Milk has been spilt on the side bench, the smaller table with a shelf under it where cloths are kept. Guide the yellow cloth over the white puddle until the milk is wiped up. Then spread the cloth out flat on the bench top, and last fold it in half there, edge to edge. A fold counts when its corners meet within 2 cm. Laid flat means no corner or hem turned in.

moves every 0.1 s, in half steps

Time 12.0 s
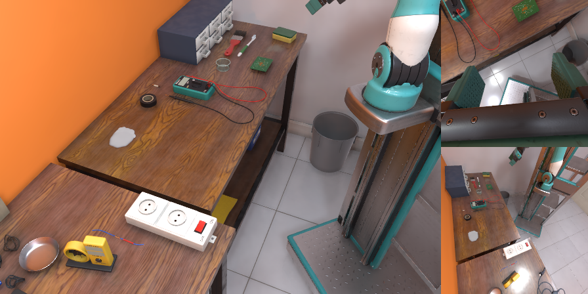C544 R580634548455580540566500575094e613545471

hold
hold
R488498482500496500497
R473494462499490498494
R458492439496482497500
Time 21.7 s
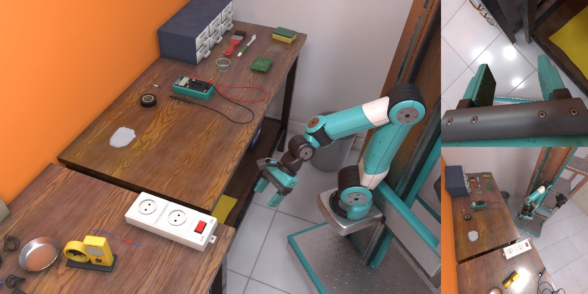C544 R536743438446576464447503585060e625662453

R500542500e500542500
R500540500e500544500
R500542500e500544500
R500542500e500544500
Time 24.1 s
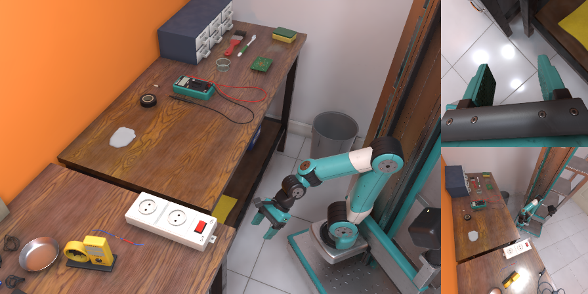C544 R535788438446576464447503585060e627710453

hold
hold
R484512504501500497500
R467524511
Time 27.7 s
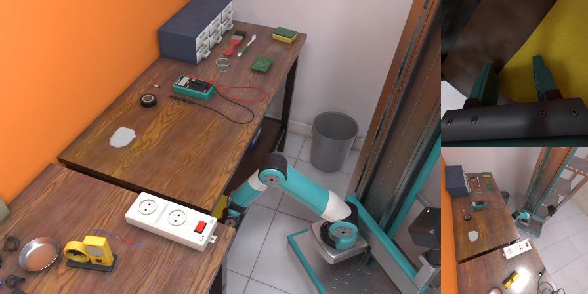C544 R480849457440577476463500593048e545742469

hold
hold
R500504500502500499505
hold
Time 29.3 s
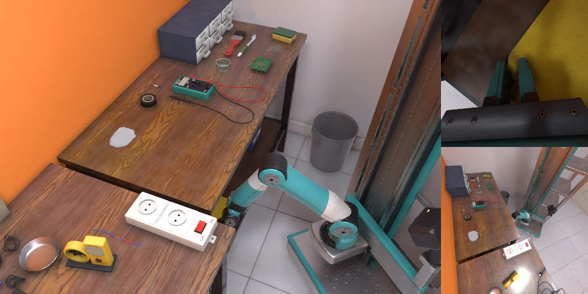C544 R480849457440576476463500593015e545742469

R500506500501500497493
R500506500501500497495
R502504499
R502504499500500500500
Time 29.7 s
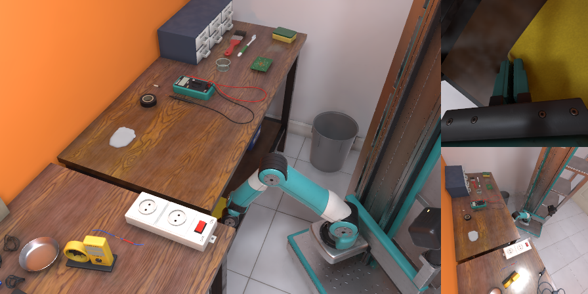C544 R480849457441577476463500593004e545742469

hold
hold
hold
R513490495501498497500
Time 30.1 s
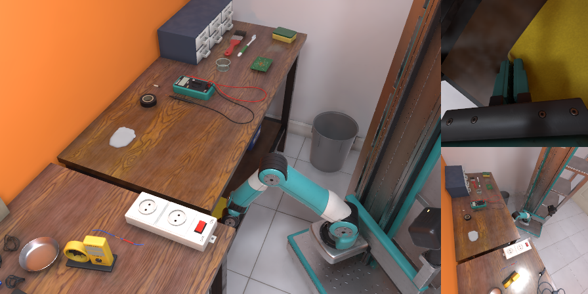C544 R480849457440577476463500593004e545742469

R527472490501496497500
R540452485501494497500
R550440482501494497500
R557432479501492497500
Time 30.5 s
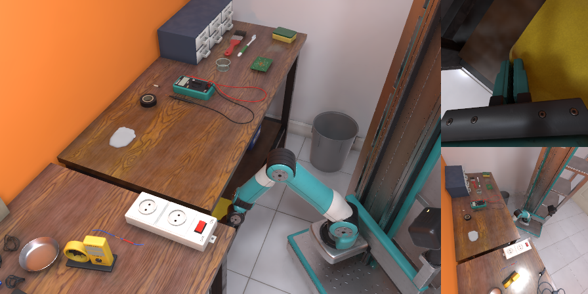C544 R486842455442578475460500592004e553734467

R560428477501492497500
R560428477499492498500
R561426478499492498500
R561426478499492498500
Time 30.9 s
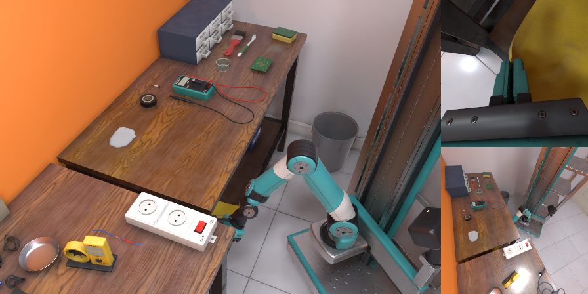C544 R499827450445578472456500590004e569721463

R563428478499492498500
R563430478499492498500
R565430477497492499500
R566432478497494499500
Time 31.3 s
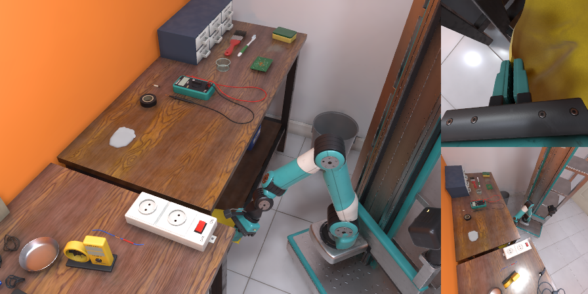C544 R513811445447579468450502587004e589712460

R566430478497494499500
R566432478498494501500
R564434479496496502500
R559440479
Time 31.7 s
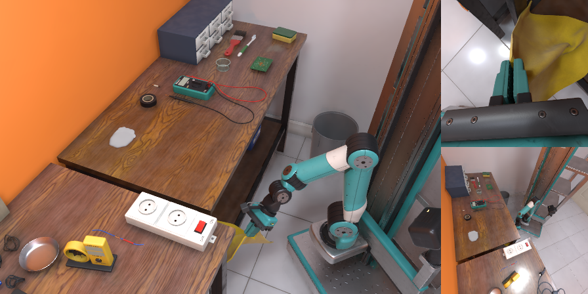C544 R526798441447578466448502585004e612708456

R548452483498498501500
R535466488498498501500
R523478492498498501500
R512490496
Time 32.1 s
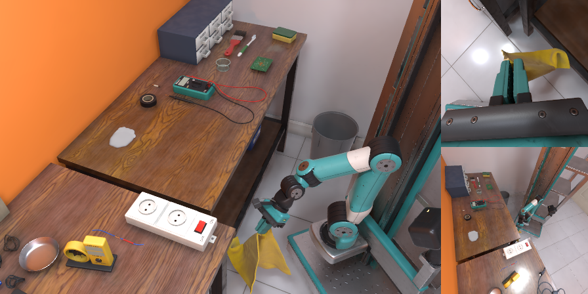C544 R535789438447577464447503585004e626709453

R504496498
hold
hold
hold
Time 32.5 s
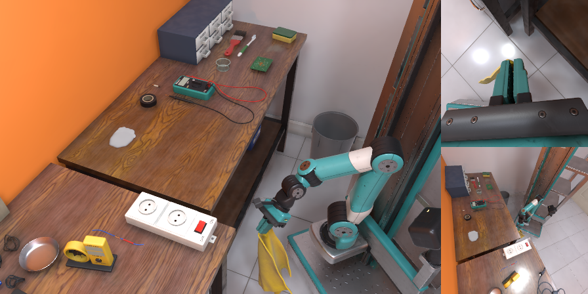C544 R536788437447577464447503585004e627709453

R500496500
R500490500e500490500
R500482500e498482501
R500478500e497474499
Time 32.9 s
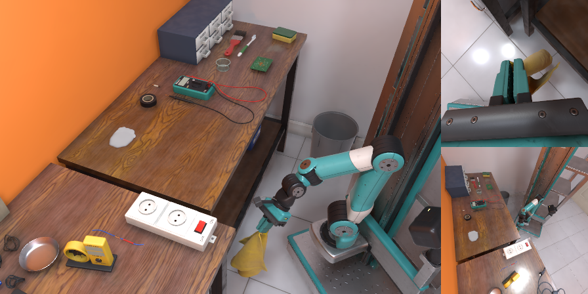C544 R536786438447577464447503585004e627708453

R500472500500498500500e497470499
R500464500e498462501
R500458500e500458500
R500452500e504456500
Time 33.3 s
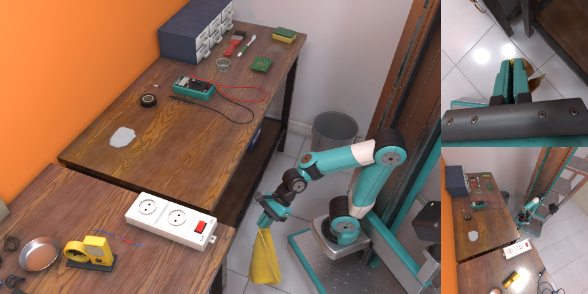C544 R536779438447577463446503584004e627701453

R500446500e508458498
R500446500e506458499
R500456500e502458499
R500462500e498458501
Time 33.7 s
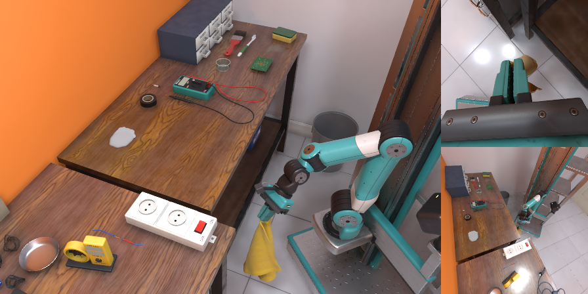C544 R536769438447577463446503584004e628692453

R500460500e498458501
R500458500e500458500
R500456500e502458499
R500458500e500458500
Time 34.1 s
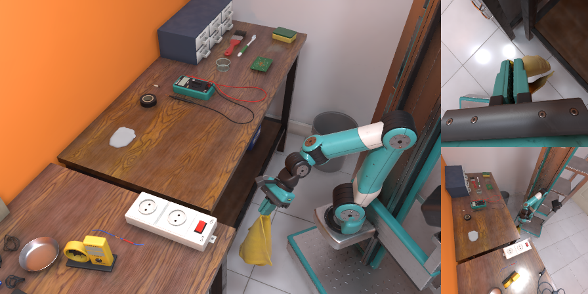C544 R536760438447577463446503584004e628683453

R500456500e500456500
R500460500e498458501
R500458500e500458500
R500460500e500458500
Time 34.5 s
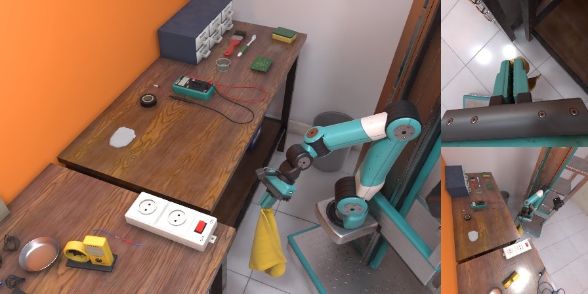C544 R536751438447577463446503584004e628674453

R499460498e500458500
R499458498e500458500
R500460500e500458500
R500458500e500458500
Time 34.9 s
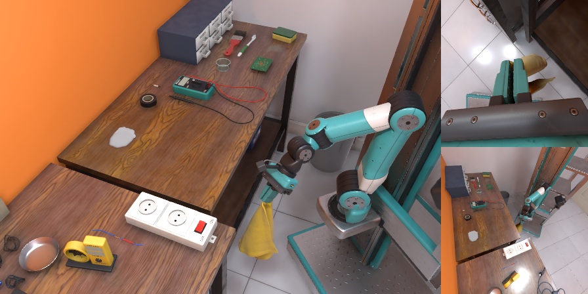C544 R536743437447577463446503584004e628666453

R500458500e500458500
R500458500e502458499
R500458500e502458499
R500460500e502460499
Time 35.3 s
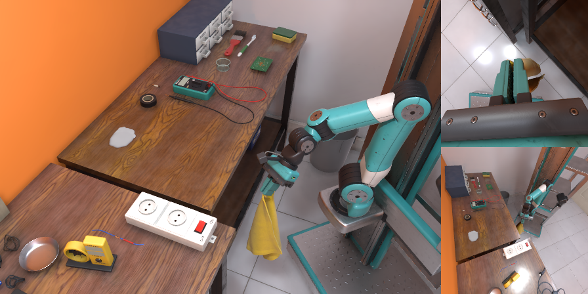C544 R536734438447577463446503584004e628657453

R500458500e502460499
R500460500e500458500
R502460499e500458500
R502458499e500456500
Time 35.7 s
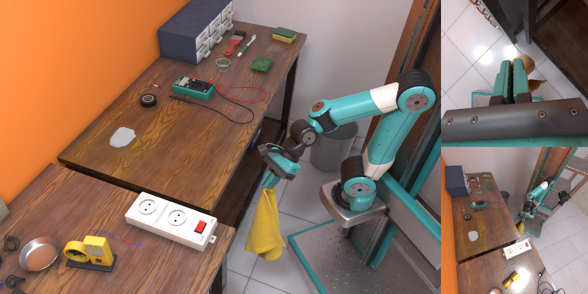C544 R536727438447577463446503584004e628649453

R500456500e502456499
R500458500e500458500
R500458500e500458500
R500458500e500458500
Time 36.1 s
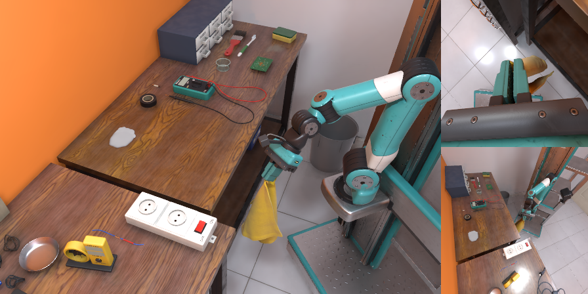C544 R536717438447577463446503584004e628640453

R500458500e500458500
R500458500e500458500
R500460500e500458500
R500460500e498458501
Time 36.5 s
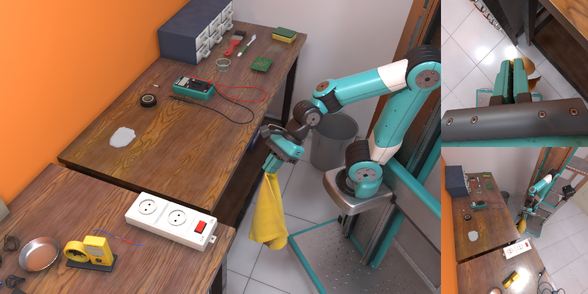C544 R536708438447577463446503584004e628632453

R500460500e500456500
R500456500e500458500
R500458500e500458500
R500458500e500458500
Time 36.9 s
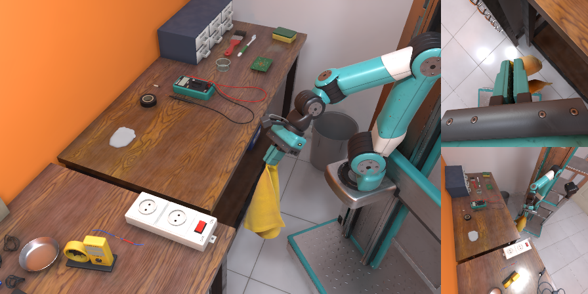C544 R536701438447577463446503584004e628623453

R500458500e500456500
R500458500e500456500
R500464500e496456502
R500472500e492458502
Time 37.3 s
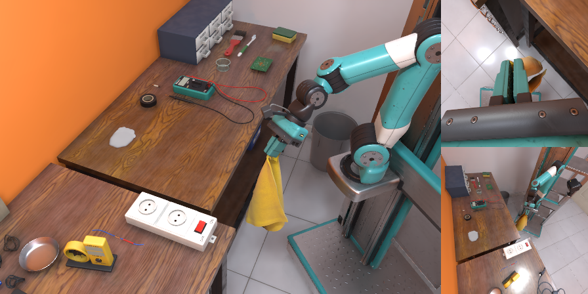C544 R536692438447577463446503584004e627614453

R499480498e494470501
R501486497e500484500
R502492499e503494501
hold
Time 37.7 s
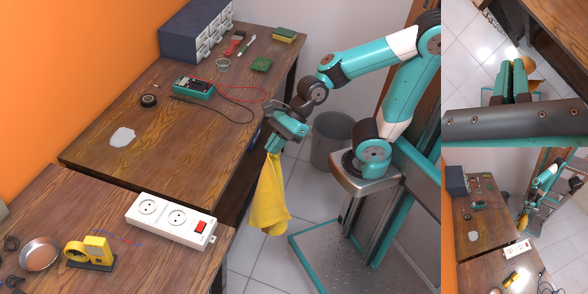C544 R536689437447577463446503584004e627609453

hold
R500498500
hold
hold
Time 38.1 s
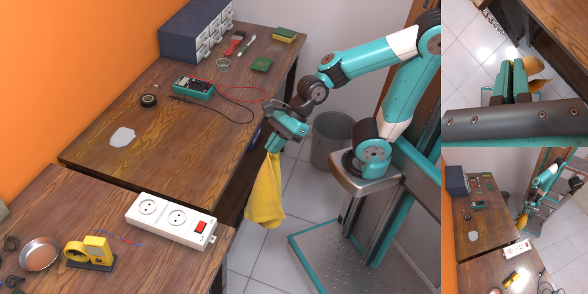C544 R536689438447577463446503584004e627609453

R490490515501504502500
R477480533501508502500
R463472554503512501500
R453468564503514501500
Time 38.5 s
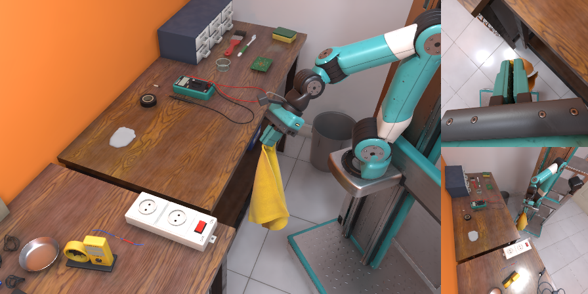C544 R531685444445576467451502587004e625609453

R439476564503512501500
R426490556504510503500
R411510541
R407526525501500502500
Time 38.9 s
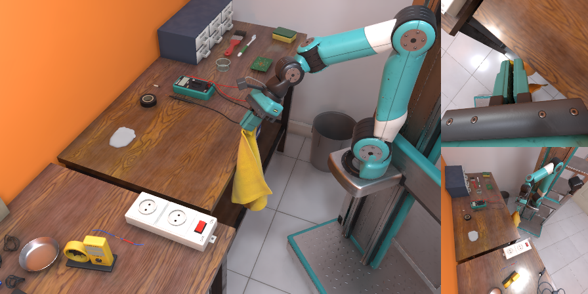C544 R516683455442577472457500590004e611608456

R406538515500496500500
R404542511501494502500
R405540510499496503500
R405540510499498503500
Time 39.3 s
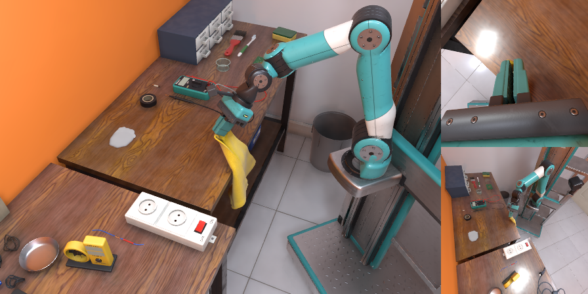C544 R497691458443577470454500589004e589612463

R407540509499498503500
R405542508498498505500
R405540510497498506500
R405540510498498505500
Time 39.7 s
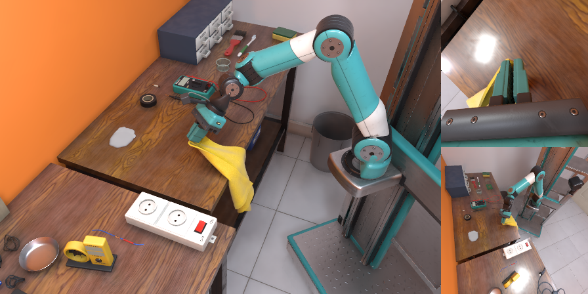C544 R477699460442575468452500588004e570621468

R401538510498500505500
R403532509497502506500
R402526512498504508500
R399522511496504509500
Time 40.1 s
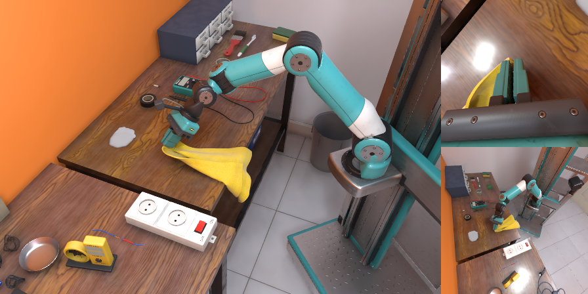C544 R457707463439572467453500588004e553634471

R399514511497506511500
R399514511496506509500
R401510510496506509500
R407510509496506509500
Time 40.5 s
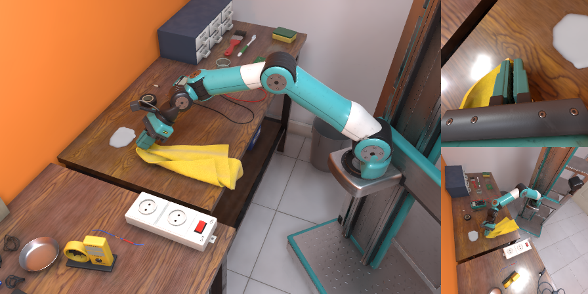C544 R436710465434568468456500590004e540651474

R422508508498506508500
R442508506498506508500
R470500503
hold
